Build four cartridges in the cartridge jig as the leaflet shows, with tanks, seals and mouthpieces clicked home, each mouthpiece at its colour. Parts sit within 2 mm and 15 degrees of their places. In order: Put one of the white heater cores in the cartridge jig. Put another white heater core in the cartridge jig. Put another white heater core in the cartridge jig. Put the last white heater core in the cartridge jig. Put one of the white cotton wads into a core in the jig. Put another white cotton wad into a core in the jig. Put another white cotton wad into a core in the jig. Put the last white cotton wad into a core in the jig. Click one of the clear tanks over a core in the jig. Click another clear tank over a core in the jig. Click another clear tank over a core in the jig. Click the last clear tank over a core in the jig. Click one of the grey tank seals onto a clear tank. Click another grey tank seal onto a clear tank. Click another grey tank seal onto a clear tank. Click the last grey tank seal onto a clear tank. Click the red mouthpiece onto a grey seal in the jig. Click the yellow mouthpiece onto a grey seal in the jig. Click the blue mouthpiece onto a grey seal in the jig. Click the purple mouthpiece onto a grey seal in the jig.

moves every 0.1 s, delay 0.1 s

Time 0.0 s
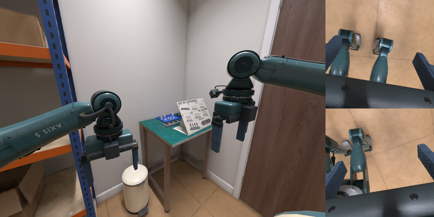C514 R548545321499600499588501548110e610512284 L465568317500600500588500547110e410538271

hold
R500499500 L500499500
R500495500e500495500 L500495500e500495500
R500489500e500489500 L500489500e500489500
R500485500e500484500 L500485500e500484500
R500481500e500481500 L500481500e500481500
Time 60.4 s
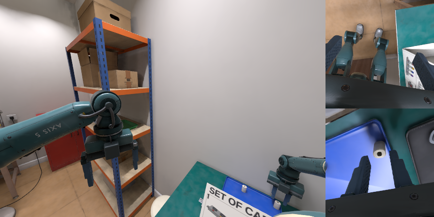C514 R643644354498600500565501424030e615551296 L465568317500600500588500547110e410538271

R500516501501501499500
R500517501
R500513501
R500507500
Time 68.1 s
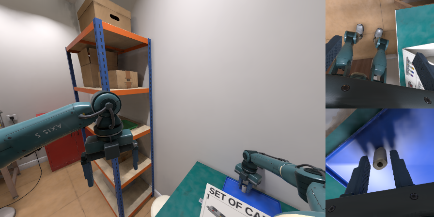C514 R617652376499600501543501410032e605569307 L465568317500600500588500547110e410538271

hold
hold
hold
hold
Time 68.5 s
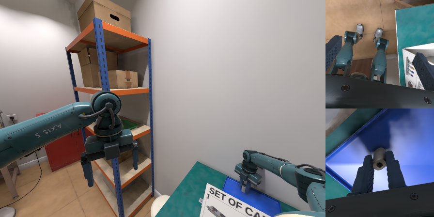C514 R617652376499600501543501410019e605569307 L465568317500600500588500547110e410538271

R498486496
R496473490500501500500
R492470479500502500500
R486474469500502500500
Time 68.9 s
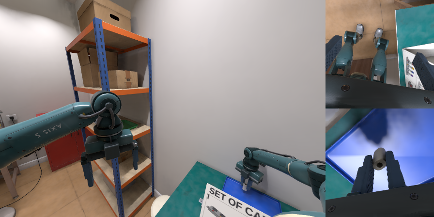C514 R616644372499600501542501409019e609563303 L465568317500600500588500547110e410538271

R483478463500502501500
R481481460499503501500e511456477
R481483459499503501500e507461477
R482483460e504463477
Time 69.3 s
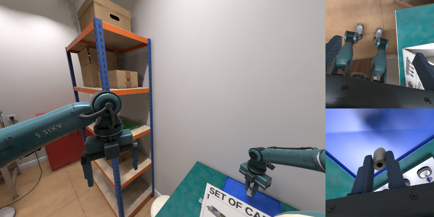C514 R608635356499600501539501408019e617543293 L465568317500600500588500547110e410538271

R482483460499502501500
R481484461500503501500
R482487461500503501500
R483491464
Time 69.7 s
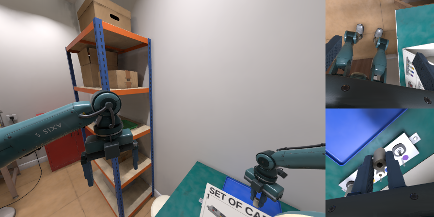C514 R600627338499600501536501407019e617526283 L465568317500600500588500547110e410538271

R487500473499501500500
R492509483499501500500
R496508493
R499503498
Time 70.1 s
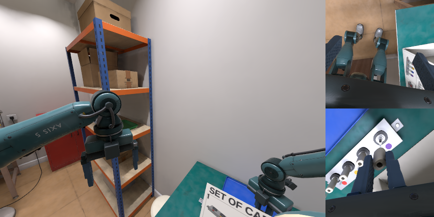C514 R596628328499600500534500406019e616519278 L465568317500600500588500547110e410538271

hold
hold
R500503501
R500507501
R500511501
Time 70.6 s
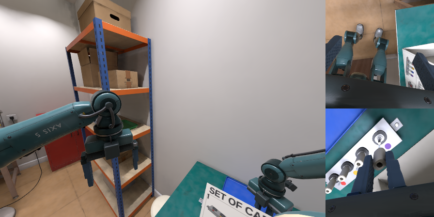C514 R595629328499600500534501406019e616520279 L465568317500600500588500547110e410538271

R500513500
R500516500
R500519500
R500519500
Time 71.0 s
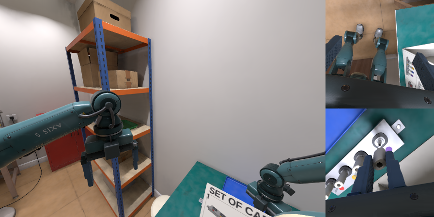C514 R595635328499600500534501406019e616524282 L465568317500600500588500547110e410538271

R500518500
R500515500
R500511500
R500508500
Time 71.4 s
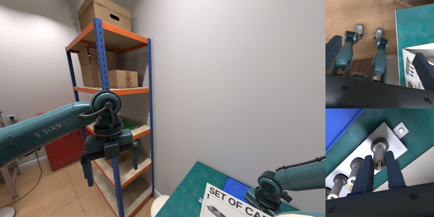C514 R595643328499600500534500406019e617529286 L465568317500600500588500547110e410538271

R500506500
hold
hold
R500501500500500500514
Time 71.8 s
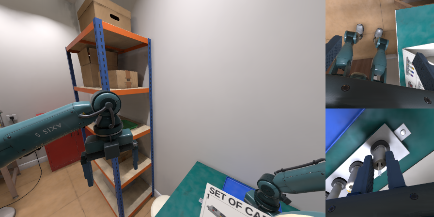C514 R595645328499600500534501406019e617531287 L465568317500600500588500547110e410538271

R500501500500500500509
R500500500
hold
hold
hold
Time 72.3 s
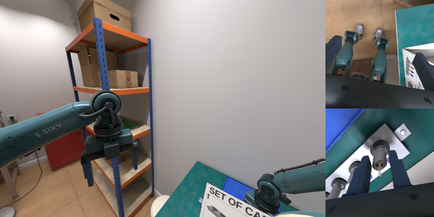C514 R595645328499600500534501406028e617531287 L465568317500600500588500547110e410538271

R505484500500504499509
R512470499501508498500
R527471496501512496500
R541480495501515495500
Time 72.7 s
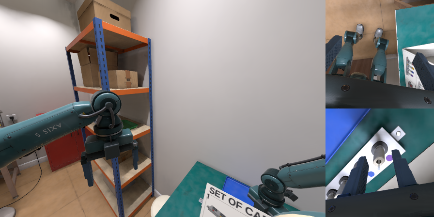C514 R599637327501600501526501403037e616525284 L465568317500600500588500547110e410538271

R549489494501516495500
R552496494501516495500
R552498493500516495500
R552498493499516495500
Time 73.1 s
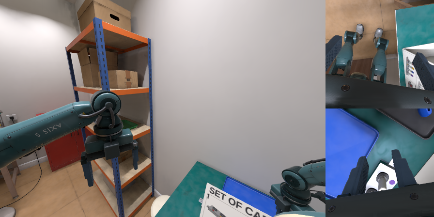C514 R621633325509600501502501400037e616519278 L465568317500600500588500547110e410538271

R552499493499516494500
R552500493499516494500
R552499493499516494500
R551499493499516495500
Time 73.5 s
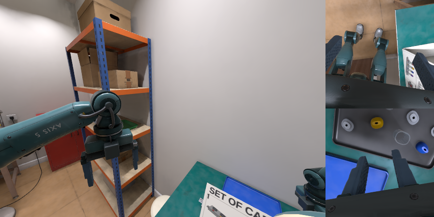C514 R644633322517598496477500403037e617521278 L465568317500600500588500547110e410538271

R551499492498516495500
R551499492497516494500
R549501492498516495500
R546505493498515495500
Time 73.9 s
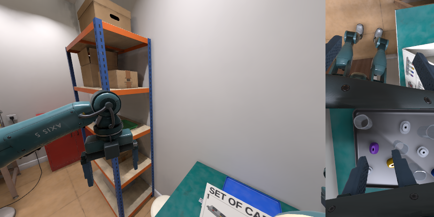C514 R667632319522597488453500412037e618528281 L465568317500600500588500547110e410538271

R534511495498512496500
R521515497498508497500
R510510499499504498500
hold
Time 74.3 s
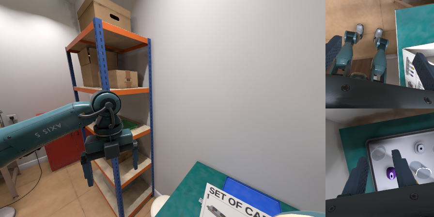C514 R680637317524595482440500420037e619541287 L465568317500600500588500547110e409538271

R500500499
hold
R500502500
R501512501
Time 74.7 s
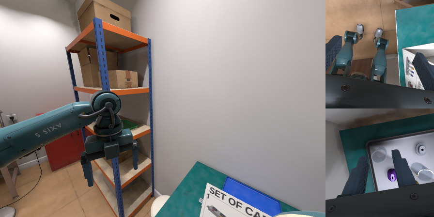C514 R680637317525595482439500420037e619542288 L465568317500600500588500547110e410538271

R502522502500500501500
R502523502
R501517501
R500509500
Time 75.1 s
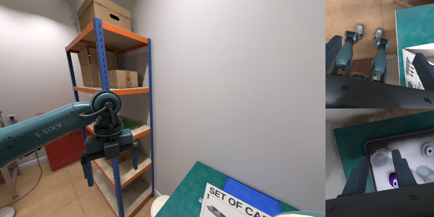C514 R681646317523595482439500420037e617549291 L465568317500600500588500547110e409538271

hold
hold
R500500500500500500463
hold
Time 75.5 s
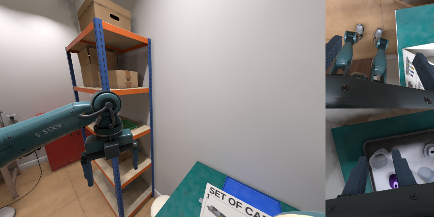C514 R681647317524595482439500420036e617551293 L465568317500600500588500547110e410538271

hold
hold
hold
hold
R494486505500497500500
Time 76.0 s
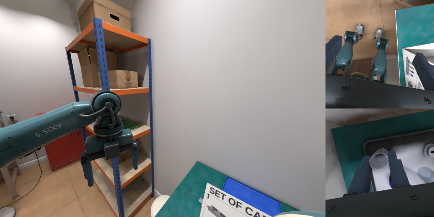C514 R681647317524595482439500420026e617551293 L465568317500600500588500547110e410538271

R487473511500494500500
R476474520500490500500
R465482530500487500500
R461488534500486500500
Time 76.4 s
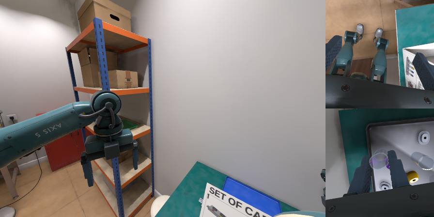C514 R673638324526595485449500414026e619542288 L465568317500600500588500547110e410538271

R460491533500486500500
R459492531500486501500
R458492529500487501500
R455492528501487500500
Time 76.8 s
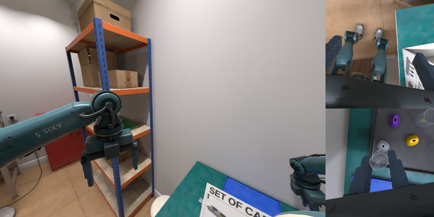C514 R655633338528595491469500405026e618536287 L465568317499600500588500547110e410538271

R454492526500486500500
R454492523500486500500
R453492521500486501500
R451492519500486501500
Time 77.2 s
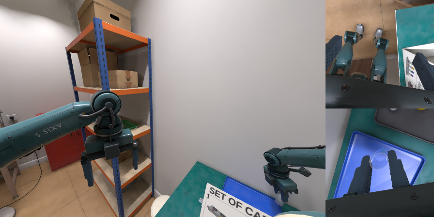C514 R634630349530595497490500400026e618535288 L465568317499600500588500547110e410538271

R450492517500487500500
R450492514500487500500
R450492512500486500500
R448492509500486500500
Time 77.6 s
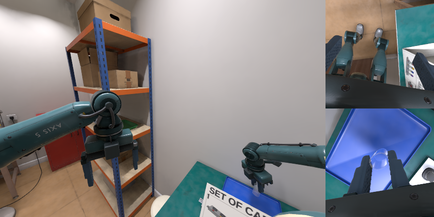C514 R612626356530595504511500401026e617538290 L465568317499600500588500547110e410538271

R448492506500487500500
R448492504500486501500
R448492502500486501500
R448492500500486500500
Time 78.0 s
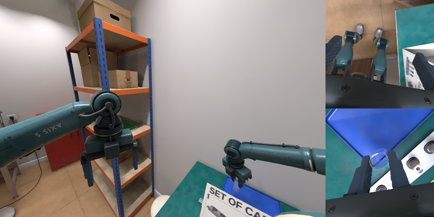C514 R589622358528595510532501405026e616545294 L465568317499600500588500547110e410538271

R447494499499486500500
R450502499499487500500
R456510498500488500500e485526518
R473519499500492500500
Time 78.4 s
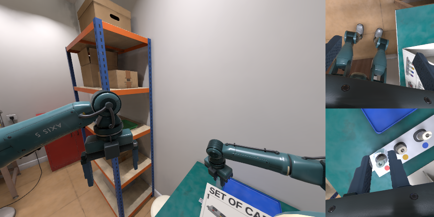C514 R566621357526595515551500414026e611557302 L465568317500600500588500547110e410538271

R491523500
R500517499500499501500
hold
R500500500
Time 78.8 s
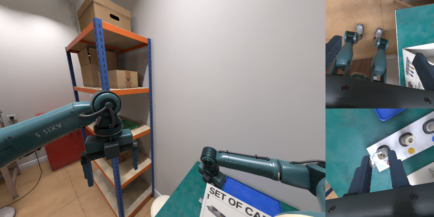C514 R562628357525595517556500417026e608563305 L465568317500600500588500547110e410538271

hold
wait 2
R500502499500500499500
R499505498
R499506498
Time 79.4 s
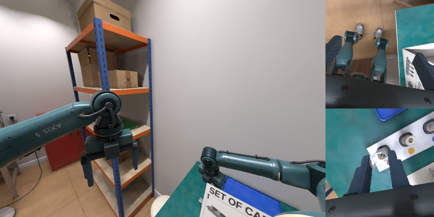C514 R562629357525595517556500417026e608563305 L465568317500600500588500547110e410538271

R500506499
R500510500
R500514500
R500517500
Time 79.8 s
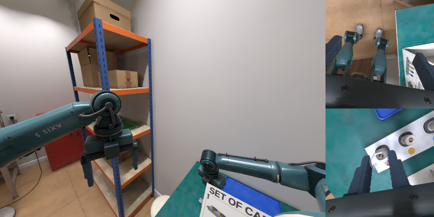C514 R562632357525595517556500417026e608564305 L465568317500600500588500547110e410538271

R500518500
R500516499
R500513500
R500510500
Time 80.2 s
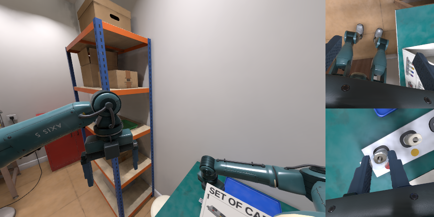C514 R562640356525595516556500417026e607567305 L465568317500600500588500547110e410538271

R499508500
R500507500
R500506500
R500506500
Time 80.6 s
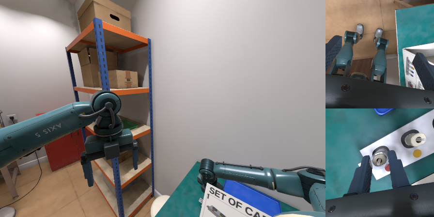C514 R561643357525595517556500417026e606569306 L465568317500600500588500547110e410538271

R500506500500499500500
R500502500
R500498500
R500497500
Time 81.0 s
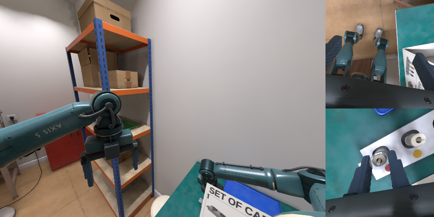C514 R561643357525595517556500417026e606568306 L465568317500600500588500547110e410538271

R500497500
hold
hold
R500502500
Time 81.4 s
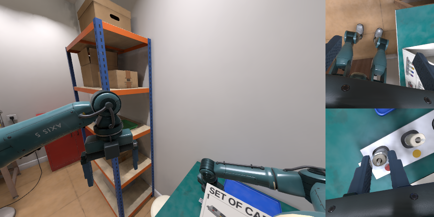C514 R561642357525595517556500417026e606568305 L465568317500600500588500547110e410538271

R500503500
hold
R500501500
hold
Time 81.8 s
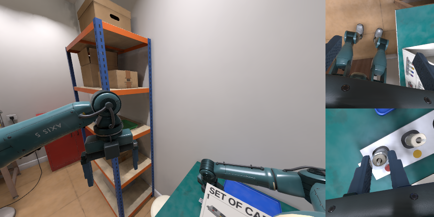C514 R561643357525595517556500417026e606568305 L465568317500600500588500547110e410538271

hold
R500500500500500500515
R500500500500500500509
hold
hold
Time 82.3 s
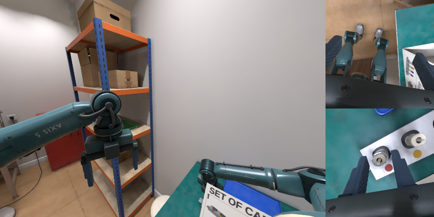C514 R561643357525595517556500417035e606568305 L465568317500600500588500547110e410538271

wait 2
R507487501499497501500
R517476503498493503503
R531480506497490504503
R543490507496487505500
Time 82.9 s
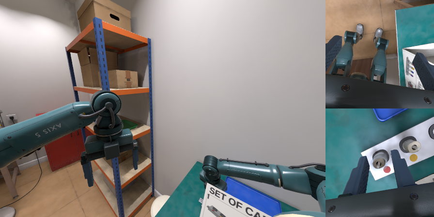C514 R565637357522596517561500420036e609563303 L465568317500600500588500547110e410538271

R548496507495486505500
R550499505495486504500
R550500503494485504500
R550500500494485504500
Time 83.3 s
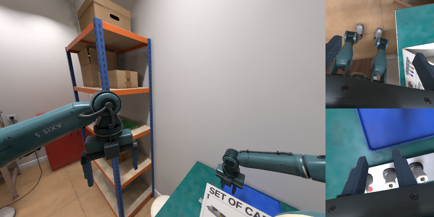C514 R585635360512598514575500434038e615548296 L465568317500600500588500547110e410538271

R550500496494485504500
R549500492494485504500
R548500487494485503500
R547500482494485502500
